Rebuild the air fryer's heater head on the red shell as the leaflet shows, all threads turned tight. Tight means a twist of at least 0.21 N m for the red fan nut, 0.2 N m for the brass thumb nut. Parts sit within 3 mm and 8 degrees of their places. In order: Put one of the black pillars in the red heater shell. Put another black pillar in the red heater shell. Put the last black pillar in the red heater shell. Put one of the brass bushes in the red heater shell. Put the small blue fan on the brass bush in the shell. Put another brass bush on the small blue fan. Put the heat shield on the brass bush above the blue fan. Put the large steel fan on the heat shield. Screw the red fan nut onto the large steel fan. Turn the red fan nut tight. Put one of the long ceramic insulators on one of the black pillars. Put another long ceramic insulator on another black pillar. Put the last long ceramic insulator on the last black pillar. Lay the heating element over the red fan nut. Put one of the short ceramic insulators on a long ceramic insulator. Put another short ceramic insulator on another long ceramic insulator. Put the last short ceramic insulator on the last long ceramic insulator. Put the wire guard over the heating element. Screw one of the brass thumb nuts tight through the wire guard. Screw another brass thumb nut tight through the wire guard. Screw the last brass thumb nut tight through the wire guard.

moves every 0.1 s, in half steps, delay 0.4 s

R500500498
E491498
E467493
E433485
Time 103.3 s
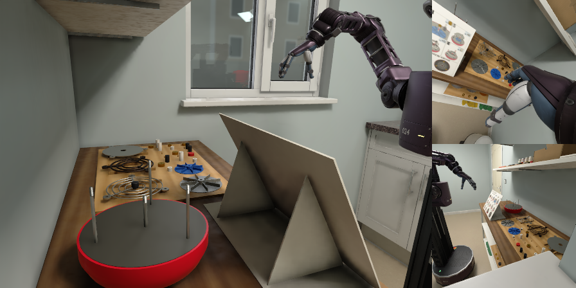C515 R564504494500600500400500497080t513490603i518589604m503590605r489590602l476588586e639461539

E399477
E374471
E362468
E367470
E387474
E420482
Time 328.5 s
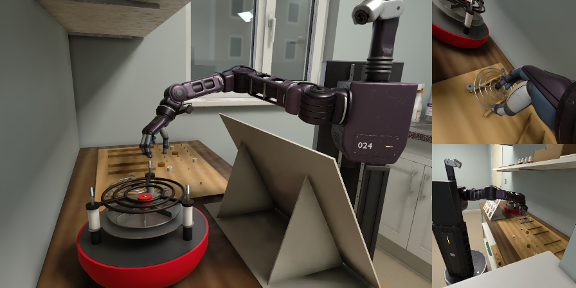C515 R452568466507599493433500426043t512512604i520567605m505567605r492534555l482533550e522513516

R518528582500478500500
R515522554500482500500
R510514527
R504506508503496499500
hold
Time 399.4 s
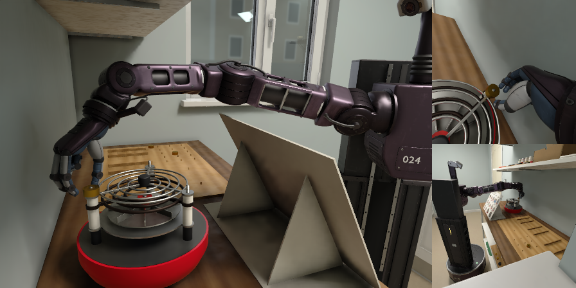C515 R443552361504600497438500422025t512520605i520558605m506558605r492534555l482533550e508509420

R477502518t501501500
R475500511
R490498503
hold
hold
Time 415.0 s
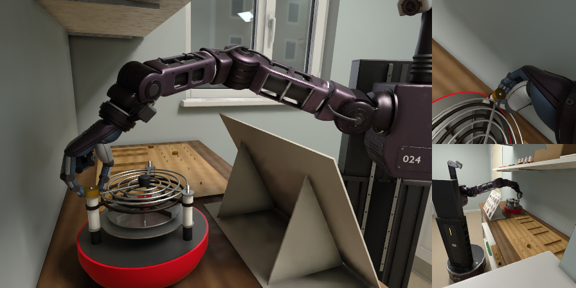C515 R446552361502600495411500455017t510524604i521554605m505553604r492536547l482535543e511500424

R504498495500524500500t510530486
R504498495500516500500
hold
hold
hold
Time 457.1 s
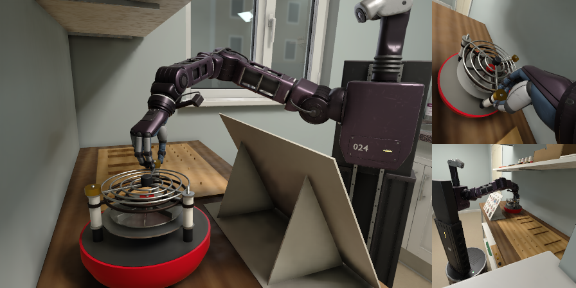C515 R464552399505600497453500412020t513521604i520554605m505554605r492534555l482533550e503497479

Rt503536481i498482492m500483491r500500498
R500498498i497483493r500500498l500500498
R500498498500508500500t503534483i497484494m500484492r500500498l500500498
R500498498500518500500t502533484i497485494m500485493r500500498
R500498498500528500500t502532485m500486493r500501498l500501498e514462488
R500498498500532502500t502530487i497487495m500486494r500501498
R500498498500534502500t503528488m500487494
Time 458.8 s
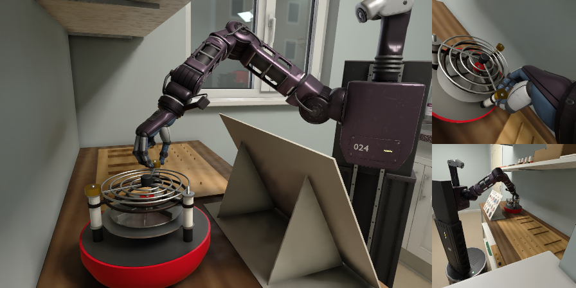C515 R465552399503600496420500439017t511524604i520553605m506555605r491536547l482535543e511480469

R498498502500530500500e508488482
R498498502502538500500e506492482
R498498502500540500500t506528488e500500484
R500498502500540500500e498500484
R500498502500538502500e496504486
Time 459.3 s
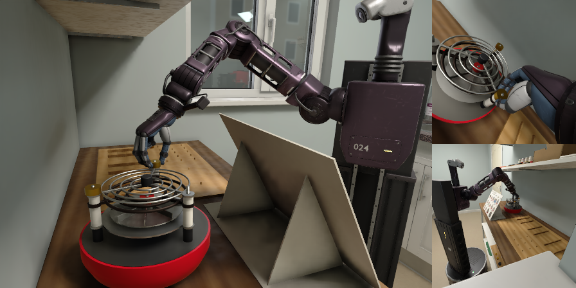C515 R465552399503600495417500444018t511523604i520553605m505555605r491536547l482535543e512479467

R500498502500528502500
hold
hold
hold
R500498504502516500500e496506496
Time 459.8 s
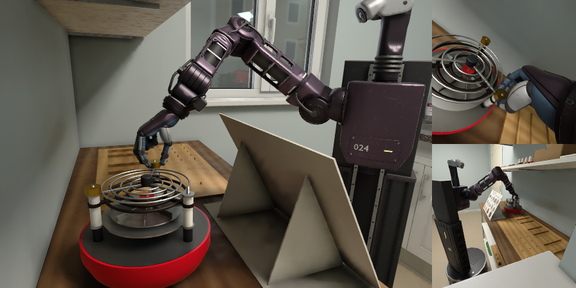C515 R465552399501600495404500473018t511523604i520553605m505555605r491536547l482535543e511479464

R500498504502530500500e494510490
R500498504500540500500e492512484
R502498504500542500500e492510480
R502498504500542500500t507528488
R502498504500540500500e497506474
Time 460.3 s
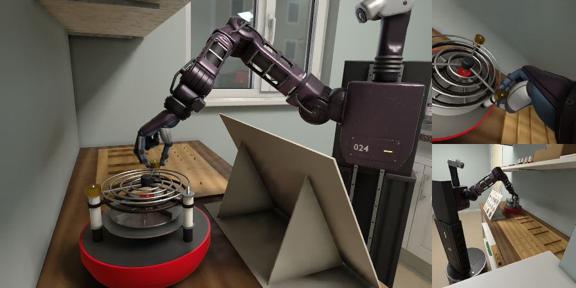C515 R465552399501600495401500484018t511523604i520553605m505555605r491536547l482535543e511480463

R502498506500526500500
hold
hold
R502498506502518500500
R504498506502532500500
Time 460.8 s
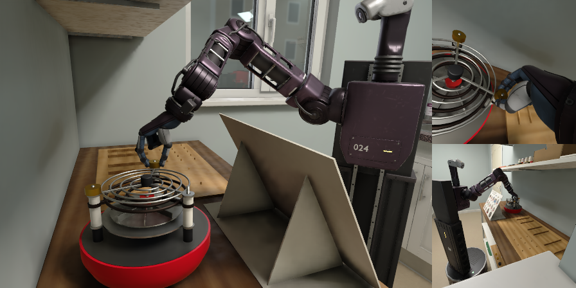C515 R465552399499600495401500514017t511524604i519553605m506555605r491536547l482535543e510481457

R504498504502540500500
R504498506500538500500
R504498506500526500500
Rt508527489i498489496
hold
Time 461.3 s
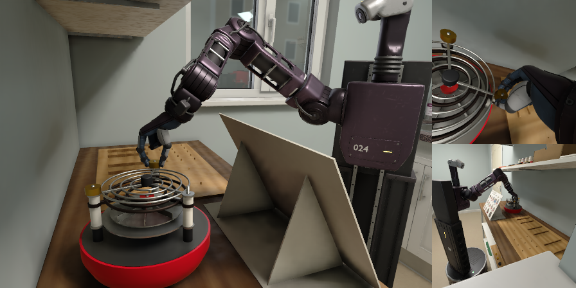C515 R465552399499600495404500530017t511524604i520553605m506555605r491536547l482535543e511481453

hold
hold
R502498502t504514496i499495498m499493497
Rt499500500i500500501m500499500
Rt500498500i500502500m500502500
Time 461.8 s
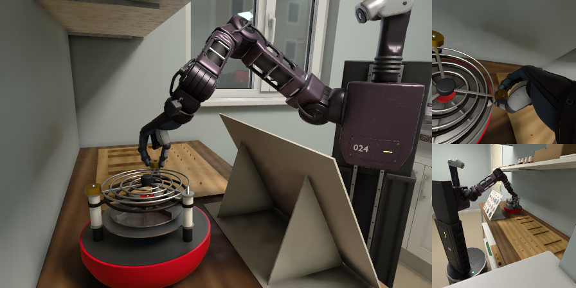C515 R465552399498600495408500540017t511524604i519552605m506555605r491536547l482535543e511480450

R502498502500502500500t501496500i500504500m500504500
Rt501492500i500509500m500509500r500500501l500500501
R502498500500498500500t502492500i500510500m500507500r501497503l501498504
R502498498500480500500t501496500i500507500m500503500r500498505l500499503
R502498500500460500500i500502500r500499503l501498504
R502498502500446502500t500501500r500500502l500499503
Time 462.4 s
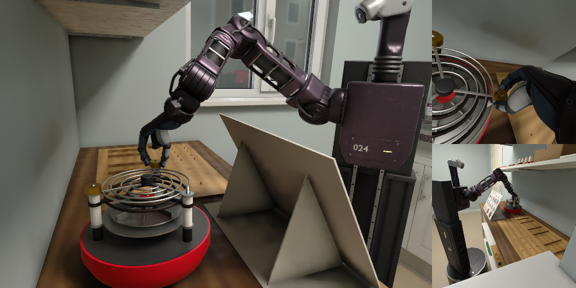C515 R465552399498600495409500541028t511518604i520557605m505560605r491536547l481535543e511481450

R502498502498444502500r500500502
R502498500500444500500
R502498500500444500500r500500502l501500501
R502498500500444500500r500500502l501500501
R502500500498444500500
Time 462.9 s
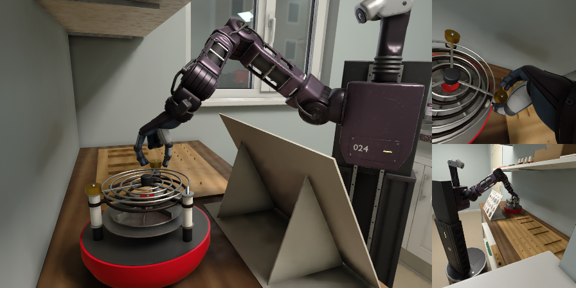C515 R464552399499600495401500510036t512514604i520563605m505563605r492534552l482533548e510482458

R502500500500446500500l500500501
R500500500500446500500r500500501
R500498498500446500500
R502498498500444500500
R502498500500444500500
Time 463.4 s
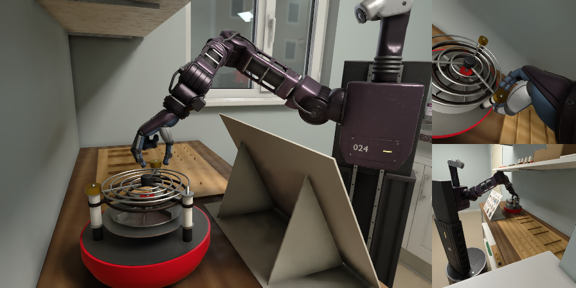C515 R464552399502600495408500460036t512515604i520563605m505563605r492534555l482533550e507488471

R502498500500444500500
R500498500500444500500
R500500498500448502500
R502500500500464502500
hold
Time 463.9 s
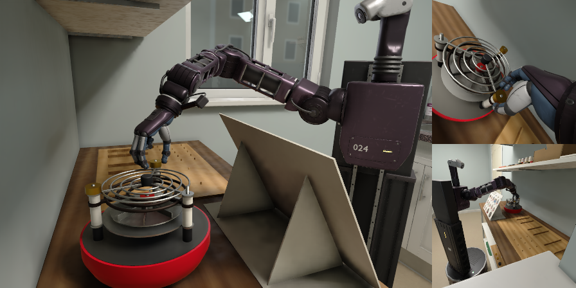C515 R464552399504600497433500426036t512515604i520563605m505563605r492534555l482533550e504497479

hold
hold
hold
Rt501498500i500503500m500503500
hold
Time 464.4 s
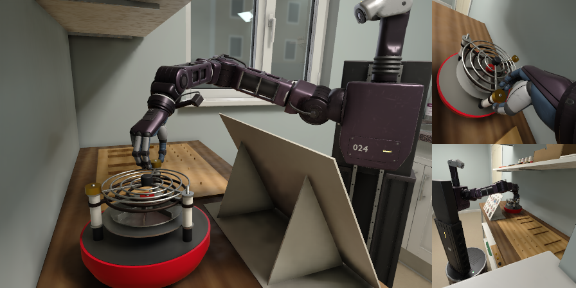C515 R464552399504600498453500412036t512515604i520563605m505563605r492534555l482533550e502502481

hold
Rt500499500
hold
R502498498
R504498500
R508500502
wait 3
R502498500t500506500i500494500m500494500
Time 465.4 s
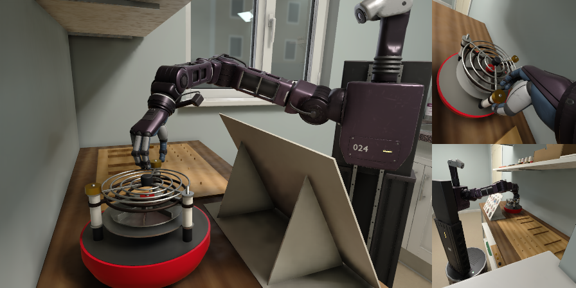C515 R465552399504600498453500412041t513513604i520566605m505566605r492534555l482533550e502502481

Rt500512500i500488500m500488500
Ri500488500m500488500
Rt500502500i500499500m500499500
Rt501509498i499497499m500497498r500500499l500500499
R502500500t502525491i498489496m499490495r500500498l500500498
Rt505538481i498481492m499482491r500500497l501500498
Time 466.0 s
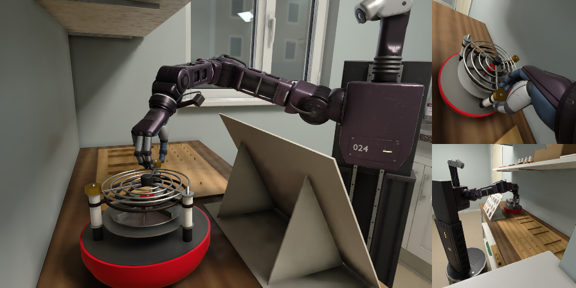C515 R465552400504600498453500412022t513521604i520556605m505556605r492534555l482533550e502503481

Rt505537480i498481492l501500498
Rt505538479i498479491m499481491r500500498l501501498
R502498498500502500500i497479492r500500498
R500498498500510500500r500500498l500500498
R500498498500520500500m503485493r500500498l500500498
R498498498500526500500t506536481r500500498
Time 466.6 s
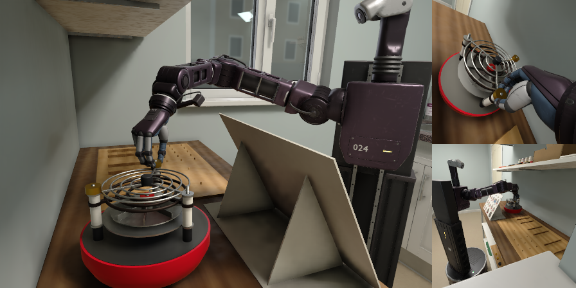C515 R465552400504600498453500412018t513524604i520555605m504555604r492534552l483533547e502503482

R500498498500528500500t506534482i500480492m504487494r500500498l500500498
R500498498500528500500t506533484i500481493m503487494r500501498
R502500498500528500500t505531485i499483493m502488494l500501498
R504500498500528500500t505528487i496485494m500489495
R504500498500526500500t505526489i497486495m500490496r500501499
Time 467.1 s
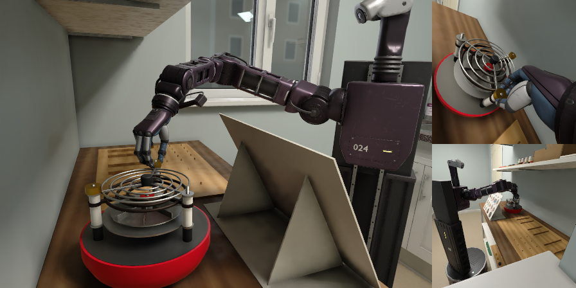C515 R465552400504600497440500420016t511524604i519555605m503552604r492534549l482534545e503500481

R502500498500518500500t506524491i497487496m500490496l500501500e506480490
Rt508521492i498489496m500491496
Rt509524491i497488496m500490496r499501499
Rt509523491
Rt510527489i497486495m500489495
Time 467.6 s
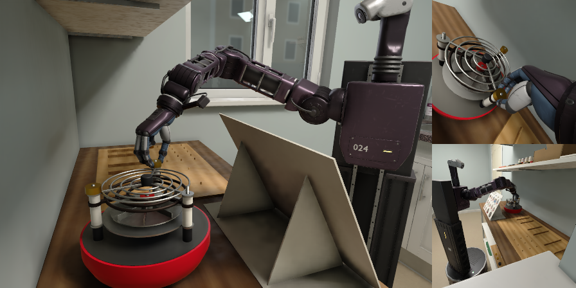C515 R465552400503600496425500434016t508524603i521554605m505554604r492535547l482535543e505495479

R502498498500508500500t510529488m499488495
R502498498500522500500t510529487i497485494
R502498500500534500500t511529487
R502500500500540500500
R502500500500542500500t513530486m500487494
R502498500502542500500
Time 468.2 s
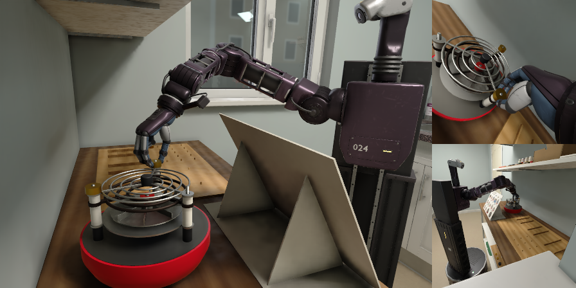C515 R465552400503600496421500439016t508524603i520554605m505554604r491536547l482535543e505493478

R502498500502534500500t514530486
hold
hold
Rt515530486
Rt516529487
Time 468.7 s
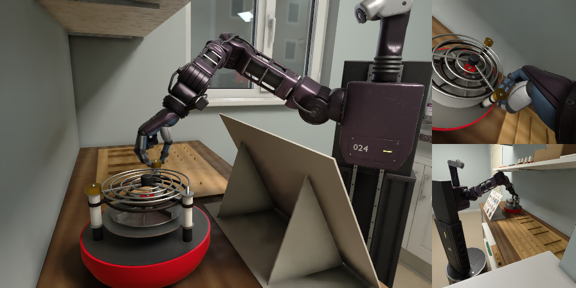C515 R465552400501600495406500466017t507524603i519554605m506554604r491536547l482535543e507486471

R504498500500504500500
R504498500500512500500
R504500500500520500500
R504500500500526500500
R504498500500526500500t517529487m498488495
R504498500500518500500
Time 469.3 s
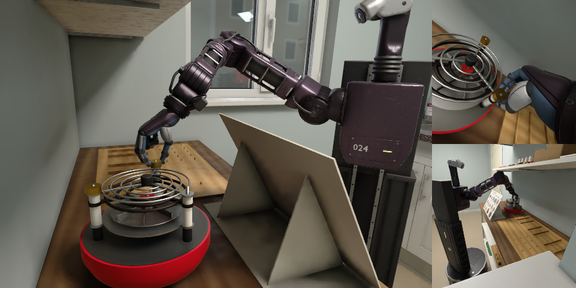C515 R465552400501600495405500469017t508524604i519554605m506554604r491536547l482535543e507486470

hold
hold
Rt513523491i498488496m500491496
Rt505508498i499496499m500497499
Rt499499500i500501500m500501500
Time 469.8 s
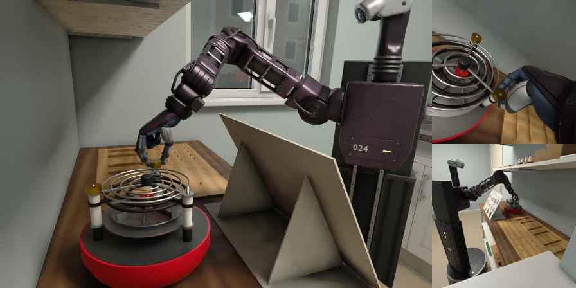C515 R465552400501600495401500485017t509524604i519554605m505554604r491536547l482535543e508484467

Rt500497500i500503500m500503500
Rt501495500i500504500m500505500
R502500500t503482500i500517500m500518500r500499503l501498502
Rt503484500i500514500m501515500l500499502
Rt503490500i500509500m501510500r500499506l500499504
Rl500499503
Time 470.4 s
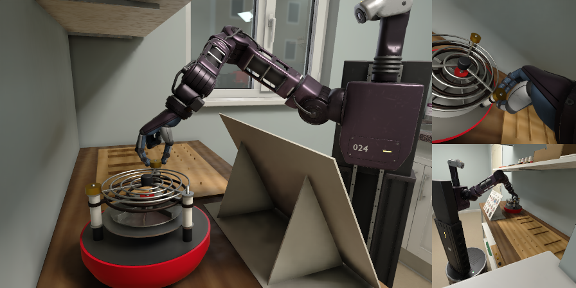C515 R465552400501600495401500485022t508522604i520557605m504556605r491536547l482535543e508484467

hold
Rr500500502l500500501
Rl501500501
Rl501500501
Rt500501501r500500501l501500501
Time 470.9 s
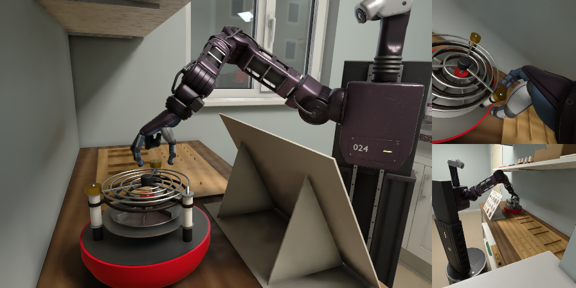C515 R465552400501600495401500486052t512507604i520572605m505572605r491534553l481533547e508484466

R502496500l500500501
R502490500l500500501
R502482500l500500501
R502472500r500499501
R502466498
R504474498
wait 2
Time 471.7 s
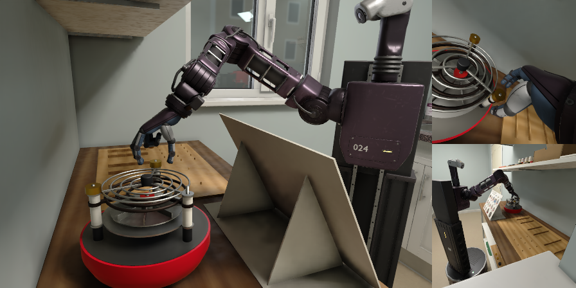C515 R465550400501600495401500486051t512508605i520571605m505572605r491534555l482533550e509483467

hold
R490502514
R477506533500498500500
R459518553500496500500
R445534565500496500500
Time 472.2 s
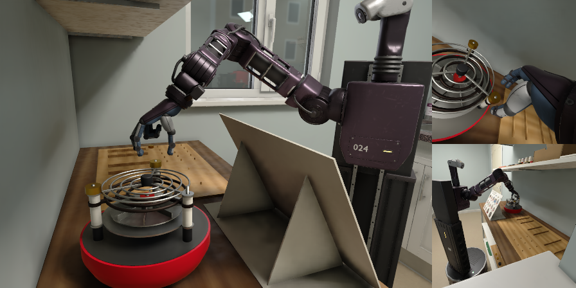C515 R465546400501600495401500486051t512508605i520571605m505572605r491533556l482533550e510482467

R435548567500496500500e483548546
R431554562500496500500
R429556554
R427558548500498502500
R425560544
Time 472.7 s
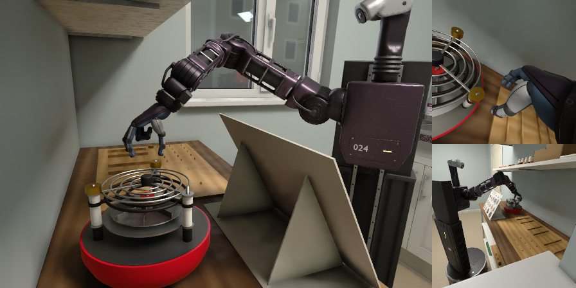C515 R453553414501600495402500483051t512508605i520571605m505572605r491533556l482533550e507490477

R423560542500498502500
R423562540
R427560534
R441552525
R456540517500500502500
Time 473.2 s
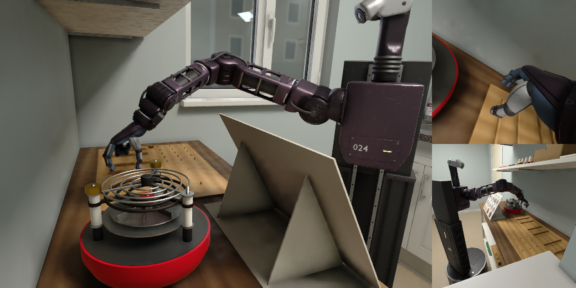C515 R436566424501600495402500481051t512508605i520571605m505572605r491533556l482533550e502503480

R478522508
hold
hold
R504498500
hold
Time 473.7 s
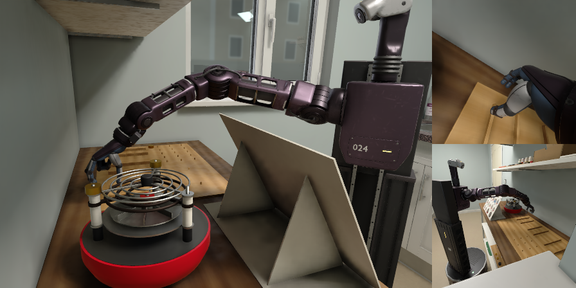C515 R422578430501600495402500481051t512508605i520571605m505572605r491533556l482533550e498512473

hold
B498498495
B494491482
B487482463
B480473446
B475469437
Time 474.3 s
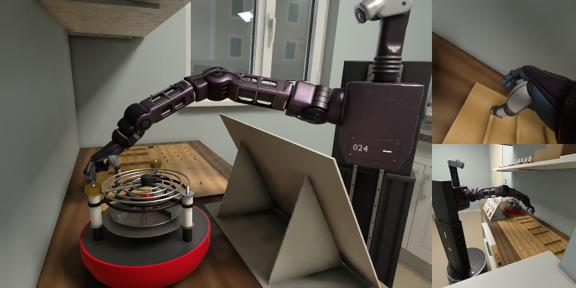C515 R422578431501600495402500481051t512508605i520571605m505572605r491533556l482533550e498512473

B475468436
B479473444
B485480458
B492490478
B496493487
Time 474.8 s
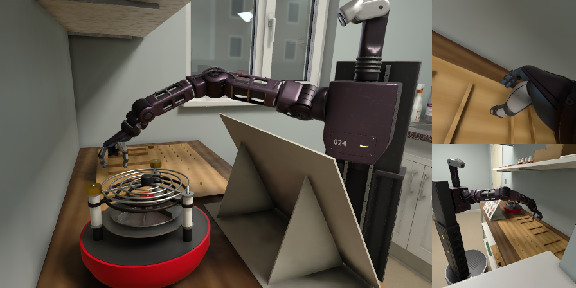C515 R414579482500600494400500499051t512508605i520571605m505572605r491533556l482533550e497512509

B496488479
B492477461
B487468445
B484463437
B484463437
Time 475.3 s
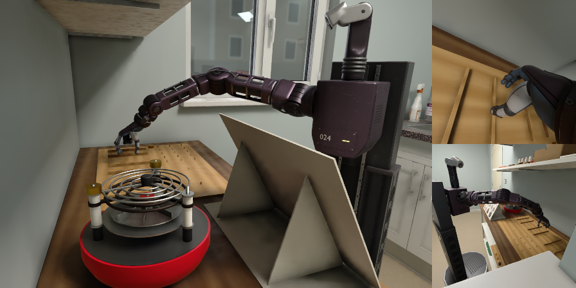C515 R414578508499600495400499509051t512508605i520571605m505572605r491533556l482533550e499511529

B487469447
B491478462
R504496491 B496490481
hold
hold
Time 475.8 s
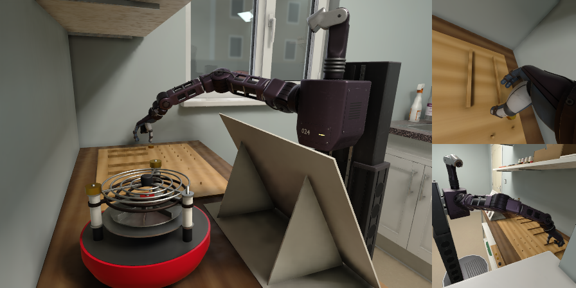C515 R417579566498600495404500529051t512508605i520571605m505572605r491533556l482533550e504512567

hold
hold
hold
hold
hold
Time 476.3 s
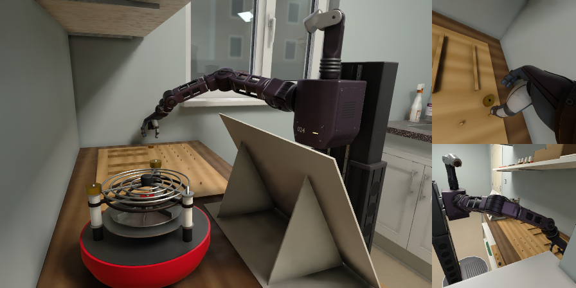C515 R419578573498600495405500532051t512508605i520571605m505572605r491533556l482533550e506512573

R503516493t500503500i500496500m500495501
R504534491i500495500
R504544491t500503500i500495500m500495500
R505542492t500503500i500495500m500494500
R504536495t500503500i500495500m500494500
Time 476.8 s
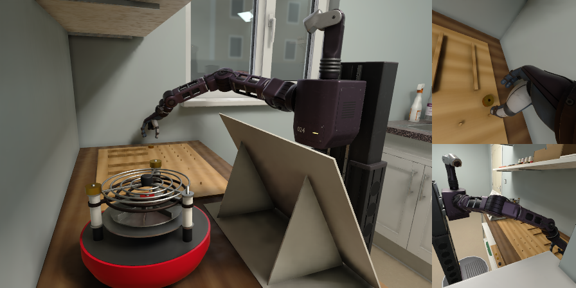C515 R419579573498600495405500532050t512508605i520571605m505571605r491533556l482533550e506512573

R503526498t500504500i500495500m500494500
R503514498t500505500i500495500m500494500
Ri500495500m500494500
Rt500505500i500495500m500494500
Rt500506500i500495500m500494500
